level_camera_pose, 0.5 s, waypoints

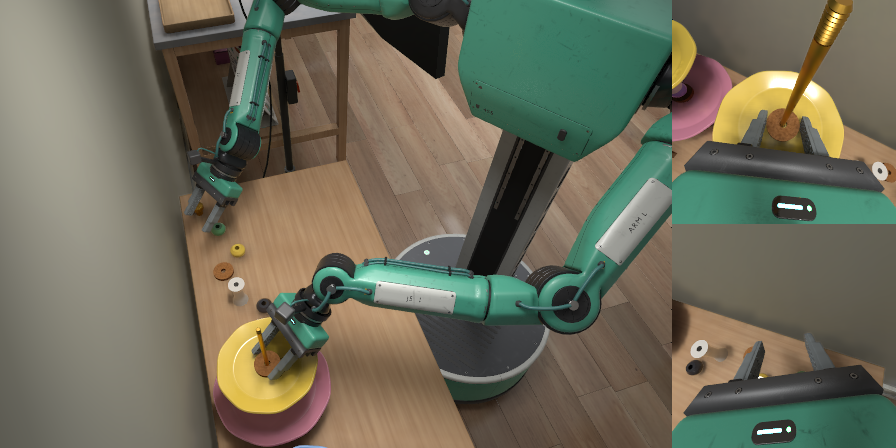R -315 934 733, -51 70 -50, -71 -1 70, 60. L -119 883 366, -59 70 -42, -58 0 81, 48. Base. Camera 1051, 0 79 61, 100 -1 0
R421733433449570450429499570060 L470721341441570458442500581048 B500500500

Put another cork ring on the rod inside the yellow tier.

R424738438454576454429499570060 L471720342442570458442500581062
